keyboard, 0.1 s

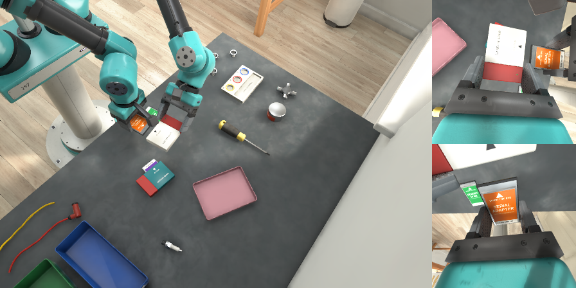R -196 771 496, 1 100 0, -50 0 -87, 53. L -75 753 480, -37 66 -65, -87 0 49, 70. Camera 1708, 6 88 48, 100 -7 0

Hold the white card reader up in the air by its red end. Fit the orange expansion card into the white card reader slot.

R> x10 L> x10
